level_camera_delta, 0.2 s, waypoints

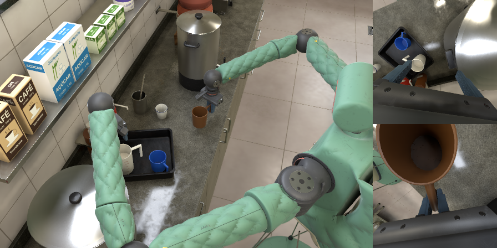R 121 1267 1258, 1 100 0, -74 0 67, 13. L -282 994 802, 0 100 0, -74 0 -67, 110. Camera 2257, 0 74 67, 100 0 0

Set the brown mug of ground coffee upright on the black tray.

R494492496500500501487 L500500500500500500500
